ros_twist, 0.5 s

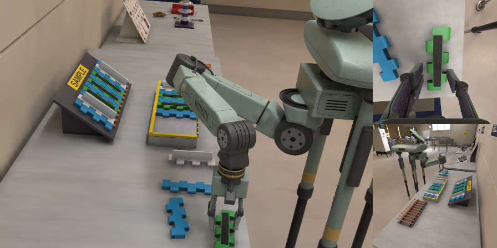R 435 251 49, 0 0 -100, -100 8 0, 48. Base. Camera 572 1105 769, -2 -88 -47, -100 -1 7

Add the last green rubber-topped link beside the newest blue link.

twist: {linear: {x: 0.002, y: -0.002, z: -0.054}, angular: {x: 0.00, y: 0.00, z: 0.00}}
gripper: {position: 0.048}
cmd_vel: {linear: {x: 0.000, y: 0.000}, angular: {z: 0.000}}
